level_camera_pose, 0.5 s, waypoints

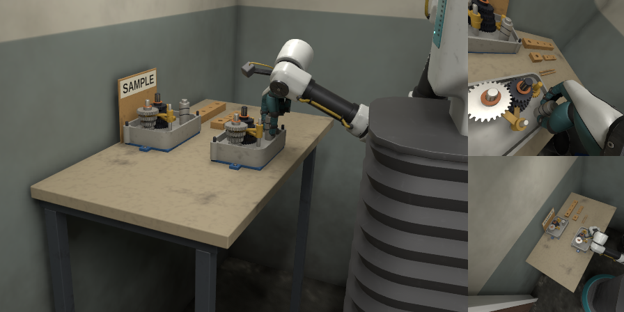R 108 396 1236, 0 100 1, -19 -1 98, 20, tips 16 29 124, 23 64 125, 5 64 125, -10 43 55, -22 42 51. Base. Camera 1261, 1 36 93, 100 -4 0
R527599559500600501481499598020t500500500i500500500m500500500r500500500l500500500 B500500500

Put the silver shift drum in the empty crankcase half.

R527599559500600501481499598038t500491500i500509500m501511500r500498506l501498505
